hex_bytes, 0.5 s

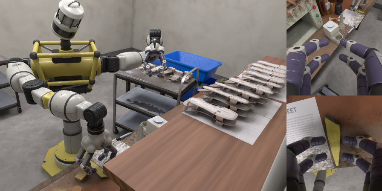R -180 930 935, 1 100 -1, -75 1 -66, 47, tips 29 -36 211, 29 36 210, -29 36 210, -29 -36 210. L 127 617 1587, 1 65 -76, -99 10 7, 34, tips 29 30 235, 29 -30 234, -29 -30 234, -29 30 234. Camera 952, 3 46 89, 100 -7 0

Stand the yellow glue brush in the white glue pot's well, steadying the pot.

8087F79388008007FFC368008008008008008008008008008008008007FF8007FF800800800D43800800800800800800800800800800800800
